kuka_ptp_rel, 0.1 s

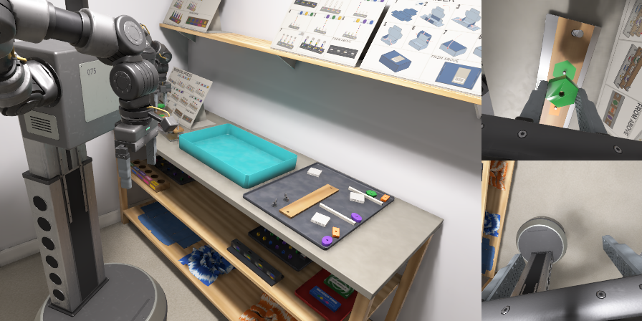R joints 135 37 -120 128 -68 27 169, 421 -261 348, 0 0 -100, 13 -99 0, 110. L joints 76 133 -120 69 -55 23 -6, -167 773 128, 0 0 -100, 59 81 0, 39. Torso joints 790. Base. Camera 840 -840 733, -27 86 -44, 94 34 9

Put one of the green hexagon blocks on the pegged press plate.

R: PTP_REL {A1 -0.04, A2 0.11, A3 -0.08, A4 -0.04, A5 -0.01, A6 -0.06, A7 -0.15}
L: PTP_REL {A1 2.16, A2 -0.81, A3 -2.48, A4 -1.90, A5 0.90, A6 0.02, A7 -0.52}
L: GRIP(31.2)
